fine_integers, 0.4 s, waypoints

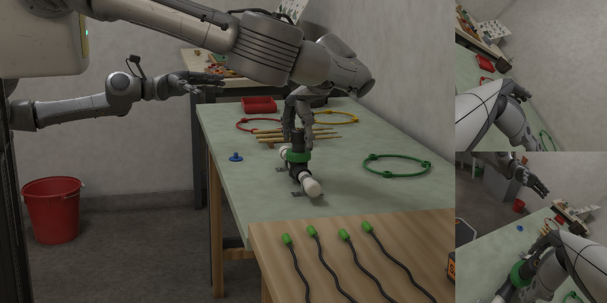R 587 -64 104, 0 0 -100, -13 99 0, 71, tips 11 7 134, 25 94 136, 6 95 135, -11 43 71. L 429 196 191, 79 -62 -7, -62 -79 -3, 104, tips 9 10 133, 25 -112 135, 7 -113 135, -11 -113 131. Camera 150 -1342 500, 20 93 -30, 98 -21 -2
58689,-6372,10372,2040,-31326,13,7131,1144,711,13420,2542,9447,13554,649,9477,13510,-1118,4296,7085,42928,19588,19134,19103,-6952,17995,10370,877,987,13310,2492,-11248,13484,652,-11251,13532,-1137,-11319,13130

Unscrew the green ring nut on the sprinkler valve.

58673,-6379,7614,2046,-31357,11,7212,1119,655,13414,2549,9473,13553,645,9504,13511,-1121,4296,7096,42922,19600,19126,19089,-6954,18007,10370,877,986,13311,2492,-11248,13484,652,-11251,13532,-1137,-11319,13130
